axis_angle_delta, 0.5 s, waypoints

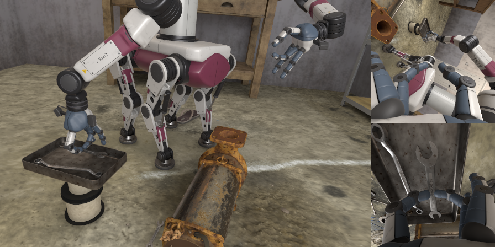R 171 -545 238, 0 0 -100, -43 90 0, 6, tips 0 -14 129, 23 79 145, 0 10 131, -23 77 145. L 501 7 581, -45 -81 -37, -2 -41 91, 21, tips 0 20 145, 23 -103 129, 0 -19 146, -23 -102 129. Camera 851 -818 660, -61 68 -41, 72 69 7

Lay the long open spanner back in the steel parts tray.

right position: 0.0 0.0 -1.7; rotation: 0.14 0.28 -0.95 1.7; gripper: 0.0; thumb: 0.0 0.3 -0.2; index: 0.0 0.0 0.0; middle: 0.0 -0.7 -0.4; ring: 0.0 0.0 0.0
left position: 0.0 0.0 0.0; gripper: 2.1; thumb: 0.0 0.0 0.0; index: 0.0 0.0 0.0; middle: 0.0 0.0 0.0; ring: 0.0 0.0 0.0
